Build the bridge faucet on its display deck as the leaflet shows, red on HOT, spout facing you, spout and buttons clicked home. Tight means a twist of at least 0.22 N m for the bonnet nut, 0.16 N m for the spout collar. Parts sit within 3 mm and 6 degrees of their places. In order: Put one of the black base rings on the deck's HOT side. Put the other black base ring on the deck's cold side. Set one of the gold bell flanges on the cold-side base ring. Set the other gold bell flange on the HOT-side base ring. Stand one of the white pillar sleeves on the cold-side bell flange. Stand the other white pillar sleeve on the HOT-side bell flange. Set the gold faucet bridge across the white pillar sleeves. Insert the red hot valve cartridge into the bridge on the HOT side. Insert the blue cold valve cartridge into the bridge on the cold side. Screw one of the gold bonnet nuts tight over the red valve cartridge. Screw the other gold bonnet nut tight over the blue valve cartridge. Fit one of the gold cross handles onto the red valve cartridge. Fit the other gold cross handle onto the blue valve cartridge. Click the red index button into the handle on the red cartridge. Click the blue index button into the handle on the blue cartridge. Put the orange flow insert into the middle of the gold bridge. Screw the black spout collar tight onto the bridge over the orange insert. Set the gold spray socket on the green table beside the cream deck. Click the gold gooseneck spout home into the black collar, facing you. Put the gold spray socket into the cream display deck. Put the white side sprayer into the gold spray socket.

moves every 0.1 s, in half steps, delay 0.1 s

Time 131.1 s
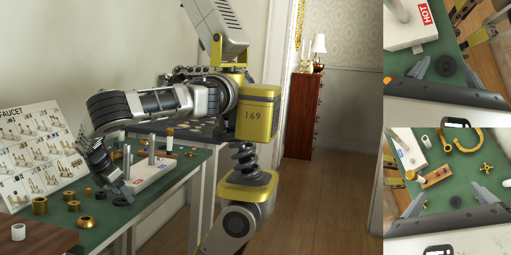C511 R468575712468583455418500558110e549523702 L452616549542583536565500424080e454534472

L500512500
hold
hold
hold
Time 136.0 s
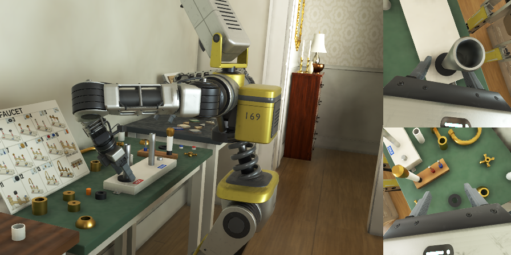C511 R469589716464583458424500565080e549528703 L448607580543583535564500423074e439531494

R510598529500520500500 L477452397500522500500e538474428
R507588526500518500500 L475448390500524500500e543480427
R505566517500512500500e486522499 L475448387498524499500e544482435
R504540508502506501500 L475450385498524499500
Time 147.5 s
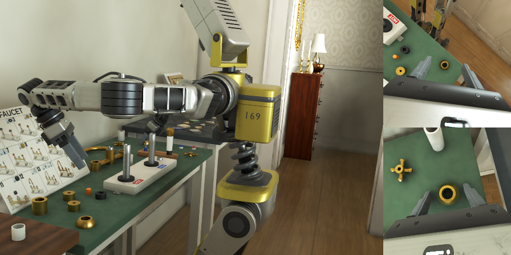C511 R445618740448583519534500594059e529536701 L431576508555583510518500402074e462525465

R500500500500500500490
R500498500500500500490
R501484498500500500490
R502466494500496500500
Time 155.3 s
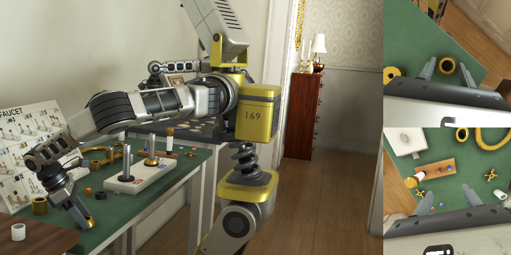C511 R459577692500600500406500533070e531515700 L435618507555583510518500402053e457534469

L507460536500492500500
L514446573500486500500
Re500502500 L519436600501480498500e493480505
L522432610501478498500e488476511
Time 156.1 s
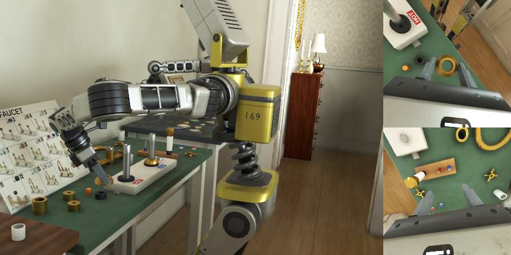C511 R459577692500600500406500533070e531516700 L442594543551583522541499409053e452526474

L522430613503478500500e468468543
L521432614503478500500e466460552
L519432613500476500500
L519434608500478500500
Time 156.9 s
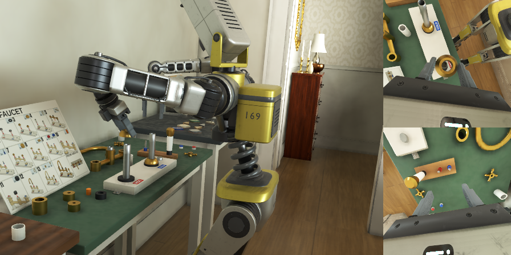C511 R459577693500600500406500533070e531516700 L450572583543583536564500424053e441516494

hold
hold
L498514499
L498526499
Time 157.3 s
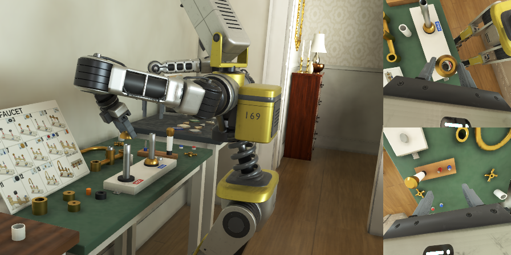C511 R459577692500600500406500533070e531516700 L450573583543583536565500424053e441517494

L498530499
L498526499e499502502
L501526498
L500528500
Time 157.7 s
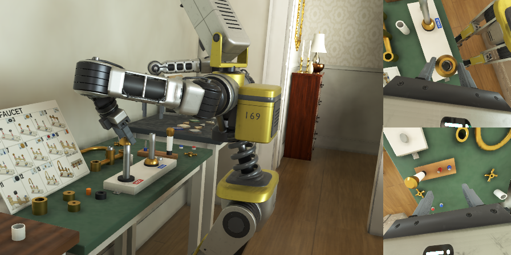C511 R459577692500600500406500533070e531516700 L450580583543583536565500424053e440518494

L500548500
L500568500
L498580499
L498584499
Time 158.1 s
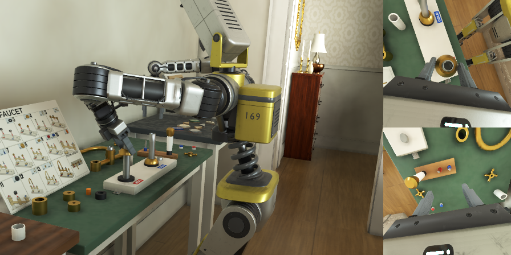C511 R459577692500600500406500533070e531516700 L450591583543583536564500424053e438525496

L500576500
L500562500e494526513
L500542500e496510512
L500522500e497504507
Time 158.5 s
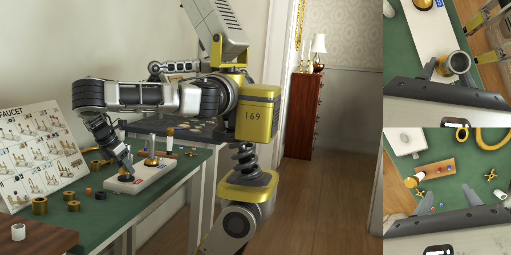C511 R459577692500600500406500533070e531516700 L450607583543583536564500424053e437531499

L500508500e502504501
hold
hold
hold
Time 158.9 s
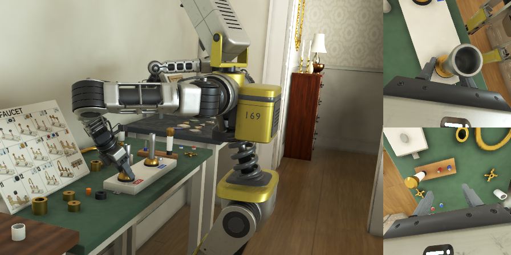C511 R459577692500600500406500533070e531516700 L450608583543583536564500423053e437531499

L500500500
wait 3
R496506486500500500485 L500500500500500500517
R489516466 L498498499
R479532437 L492488491499498502500
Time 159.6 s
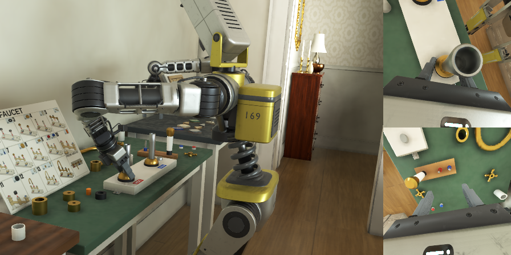C511 R459578690500600500406500533055e529516700 L450608583543583536564500423070e437531499

R471542415 L482472481497492503500
R465550400 L470462455487474503500
R462554395e421504470 L456454431476452504500
R463554393e419502463 L450450416471440507500
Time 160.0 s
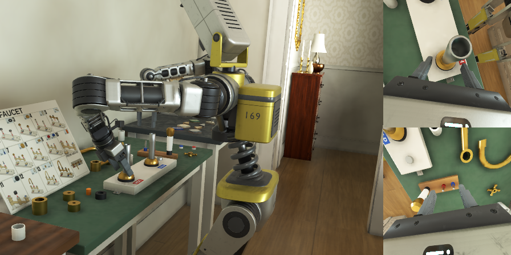C511 R452588672500600500406500533055e515517695 L445602576536586536574496433070e441524490

R464554394 L449448410468438508500
R465552397 L447448409467438506500e547474438
R467548407 L446446408467436506500
R477538436 L447446406465436508500
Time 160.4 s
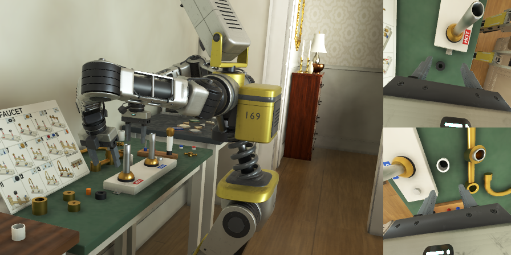C511 R444599649500600500406500533055e498520685 L433591557516595527597491476070e452517476

R488530467 L450446406465438508500e533494465
R496516489 L450448409468440508500
L454452414471444507500
R500500500 L468472438478460505500
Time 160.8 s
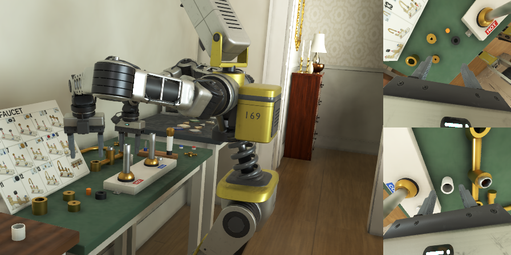C511 R442605642500600500406500534055e495522683 L422579537502600509597496524070e458516470

L482492465486476502500
L491502485
L495502496497498500500
hold
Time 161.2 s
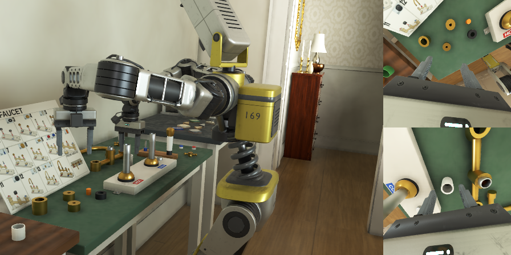C511 R442605642500600500406500533055e495522683 L419577530500600500592500539070e458516470

hold
R500518503
R500536503
R502544501
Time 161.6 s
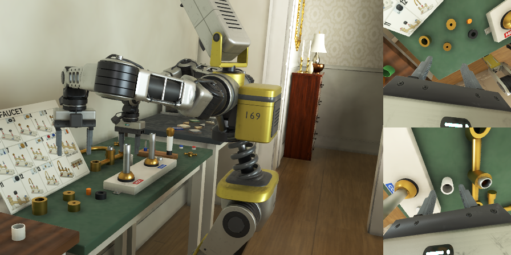C511 R442607643500600500406500533055e494524683 L419577530499600500592501539070e458516470

R500536500
R500522500
hold
hold
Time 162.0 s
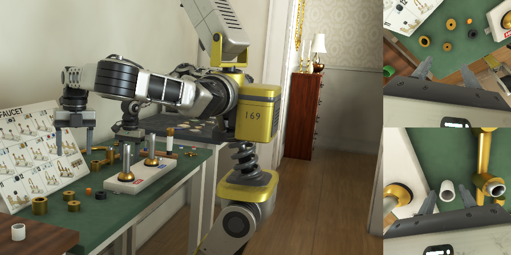C511 R442614643500600500406500533055e493527682 L419577530499600500592501539070e458516470

hold
R500500500500500500460
R500500500500500500460
R500500500500500500460
R500500500500500500468
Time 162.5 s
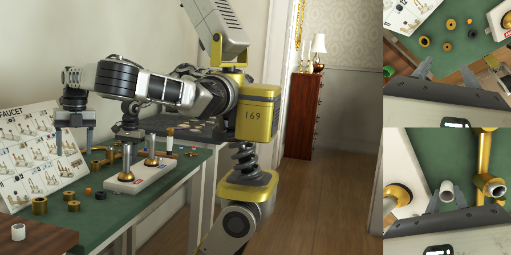C511 R442614643500600500406500533031e493527682 L419577530499600500592501539070e458516470

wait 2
R500490500
R500472500
R500444500
R501412498
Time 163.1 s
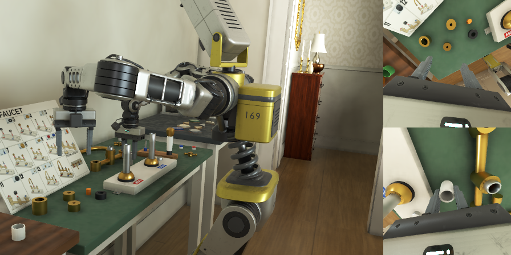C511 R442607643500600500406500533031e495524683 L419577530500600500592501539070e458516470

R509388495e522438508
R524380489
R545386480
R566398469
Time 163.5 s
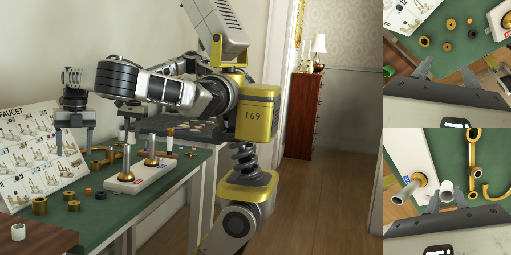C511 R447583640499600500406499533031e501511685 L419577530500600500592500539070e458516470

R580412461
R585426461
R570454467e529468505
R543494478e512486502
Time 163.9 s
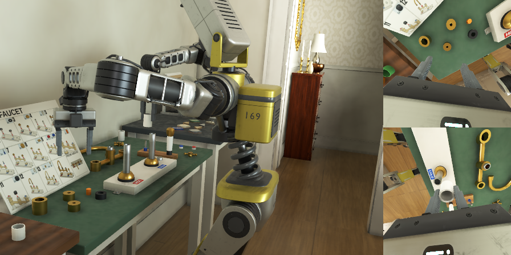C511 R464567632499600500406499533031e509502687 L419577530499600500592501539070e458516470

R520514491e502500501
R507512498498502499500
hold
hold
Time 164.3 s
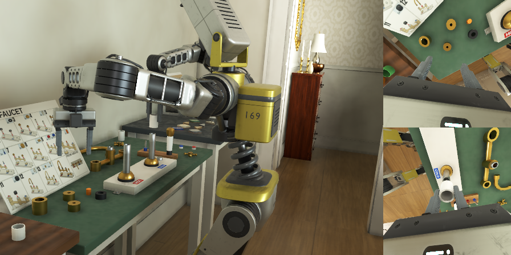C511 R466569631500600500406500534031e510502688 L419577530499600500592501539070e458516470

hold
R498514493
R498528490
R496532492
R497528495
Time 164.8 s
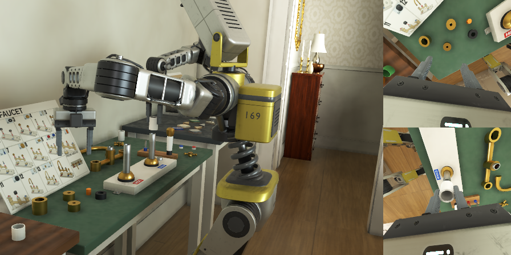C511 R466573630500600500406500534031e507504687 L419577530499600500592501539070e458516470

R500530497
R501536498
R500558500
R500580500e478532495
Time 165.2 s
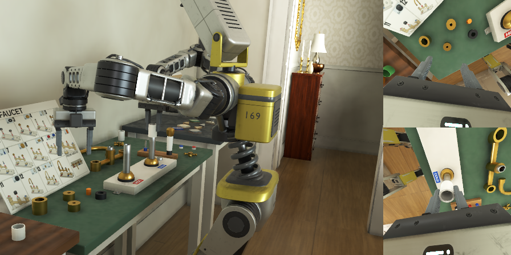C511 R466580629500600500406500534031e505508687 L419577530499600500592501539070e458516470

R500584500e477534494
R500572500e479532494
R500550500
R502528501
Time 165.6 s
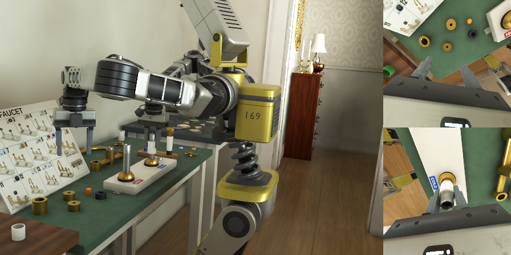C511 R466597629500600500406500534031e500515686 L419577530499600500592501539070e458516470

R500510500
R500502500
hold
hold
R500500500500500500524
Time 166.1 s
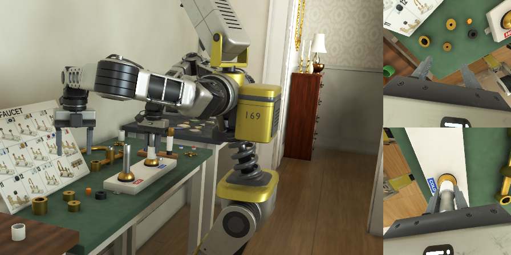C511 R466599629500600500406500534031e500515686 L419577530499600500592501539070e458516470

hold
hold
hold
R500492500500502500500
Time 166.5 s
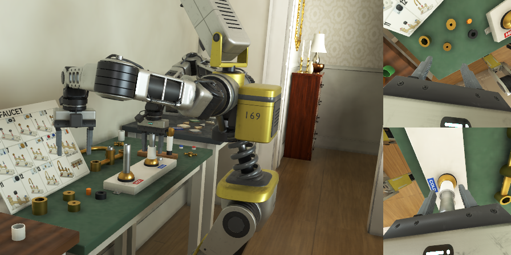C511 R466599629500600500406500534055e500515686 L419577530499600500592501539070e458516470

R500476500499506502500
R498446499495514503500
R498412499492522504500
R492394509488532506500
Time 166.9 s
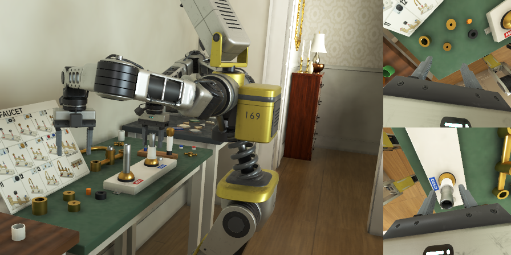C511 R465588629498600497410499543055e505511688 L419577530500600500592500539070e458516470

R482394532484542510500
R468424562482550513500e581490537
R459472590483552515500 L502500501
R450510606486550514500
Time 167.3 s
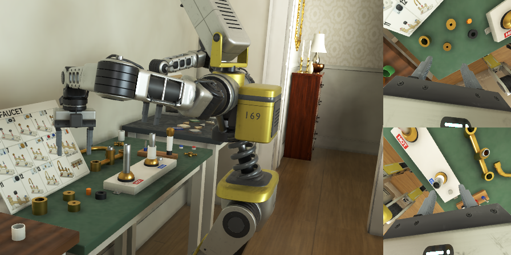C511 R459572641485598487430499572055e521509696 L419577530500600500592500539070e458516470

R447530614487548516500
R447534617491546518500
R449534618493546518500
R447532617495546519500e524522509
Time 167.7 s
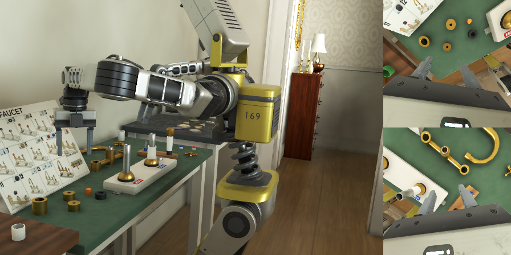C511 R448579667469594487460499592055e532518701 L419577530499600500592501539070e458516470

R447532617497546520500e516514505
R447532617497546520500
R449532618497548520500
R449532618498548522500
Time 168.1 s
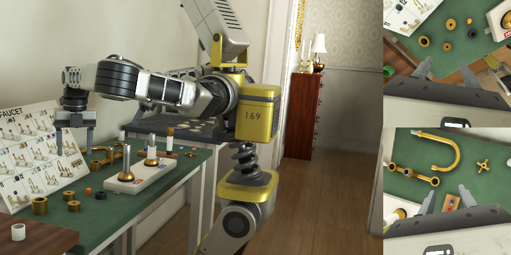C511 R437586692453588498494499600055e533522701 L419577530499600500592501539070e458516470

R449530618501546521500
R448530619505546519500
R449530621508546519500
R449530621509546520500
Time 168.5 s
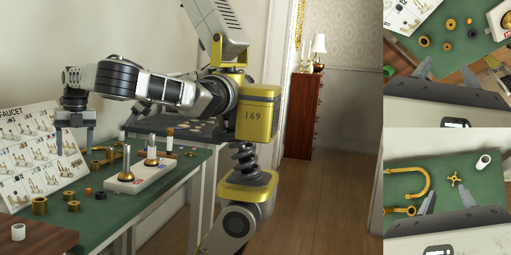C511 R427593719443580518529499596055e526526700 L419577530499600500592501539070e458516470

R450530619509546520500e429526479
R454528612511544519500
R457524601509540518500
R462522585507534513500
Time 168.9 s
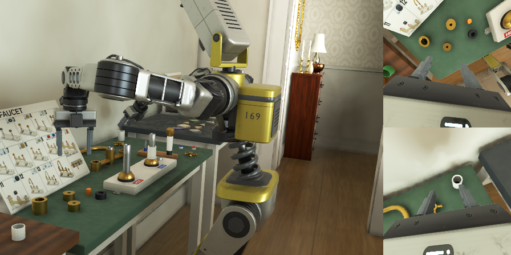C511 R418599743443571542558499581055e512533695 L419577530499600500592501539070e458516470

R473522556505522509500
R483522527503512505500
R491514511
hold
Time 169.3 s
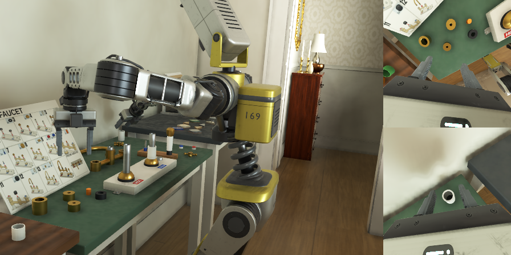C511 R415603752445567550567500574055e502542689 L419577530499600500592501539070e458516470

hold
hold
hold
hold
R498500499
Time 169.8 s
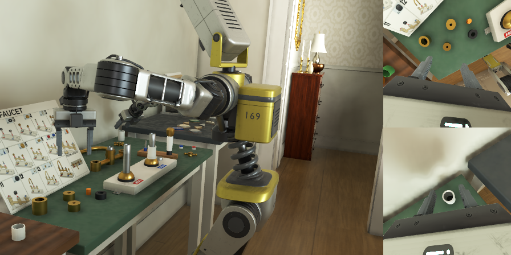C511 R414603752445567550567500574055e502542688 L419577530499600500592501539070e458516470

hold
R498500499
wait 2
R500504500
R501518498
R503536497
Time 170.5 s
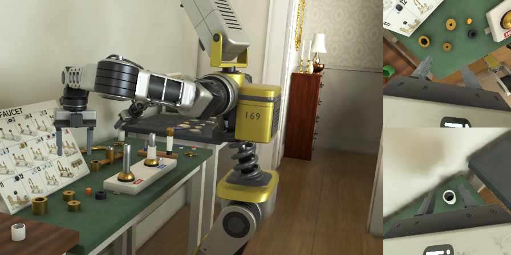C511 R414603752445567550567500574055e502543688 L419577530499600500592501539070e458516470

R501542498
R500538500
R500522500
hold
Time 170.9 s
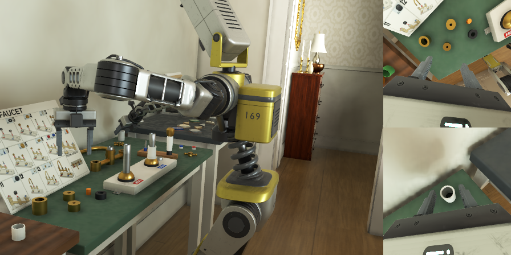C511 R414612751445567550567500574055e499549684 L419577530499600500592501539070e458516470

hold
hold
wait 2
R500500503
hold
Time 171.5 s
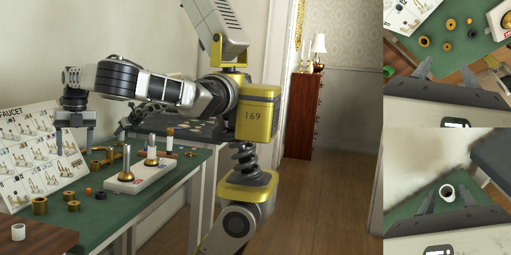C511 R414612751445567550567500574055e499549684 L419577530499600500592501539070e458516470

R500500500
hold
hold
R500500500502500501460
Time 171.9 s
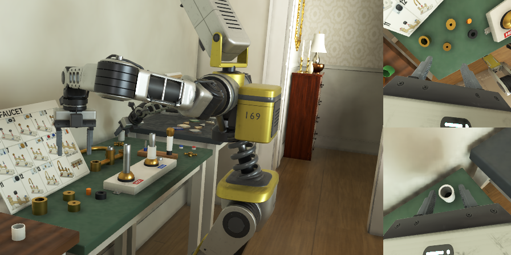C511 R415612752445567550567500574055e499549684 L419577530499600500592501539070e458516470

R500500500502500501460
R500500500500500500460
hold
hold
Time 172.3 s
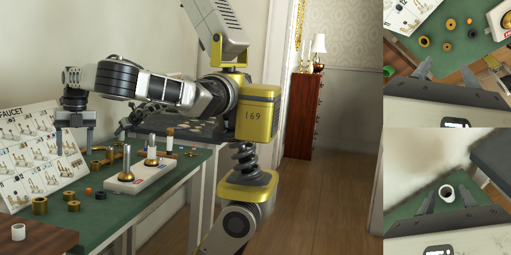C511 R414612752445567550567500574055e499549684 L419577530499600500592501539070e458516470

hold
R502500501500500500468
hold
R500498500
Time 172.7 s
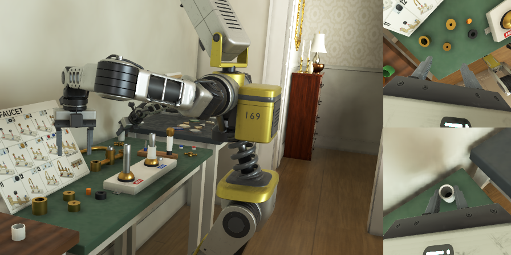C511 R415612752445567550567500574031e499549684 L419577530499600500592501539070e458516470

R500482497
R499466494500498500500
R504462473500488500500
R507466447500478500500
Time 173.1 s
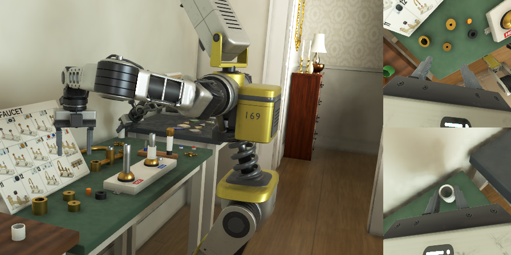C511 R415606749443567548564499577031e504542689 L419577530500600500592500539070e458516470

R510468433497474500500
R513470410497464500500
R517470383500452500500e569456535
R519472364500444500500e568468527 Le500498500
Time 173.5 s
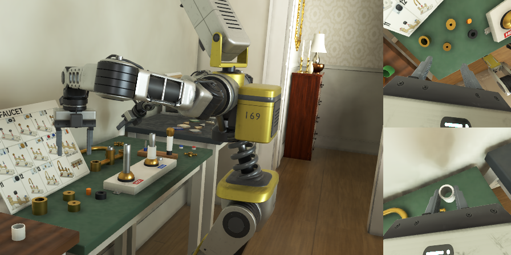C511 R417599730433567532542500591031e518531698 L419577530500600500592500539070e458516470

R519472361500442500500e562478519
R519472361500444500500e548484513
R521468363500444500500
R522470361500442500500
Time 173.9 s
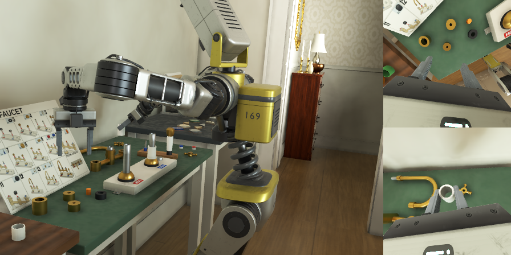C511 R422593701426567502502499600031e529527701 L419577530500600500592500539070e458516470

R524470362500442500500
R524470362498444499500
R525470361498444499500
R526470362500442500500
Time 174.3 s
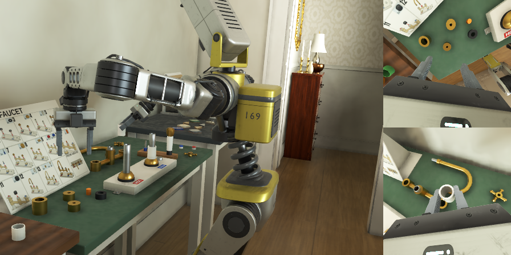C511 R427587671432567472462500592031e532527702 L419577530499600500592501539070e458516470

R528470363499442502500
R528470363499442502500e469500493
R529472365500444500500e459496490
R530470367500444500500e450494485
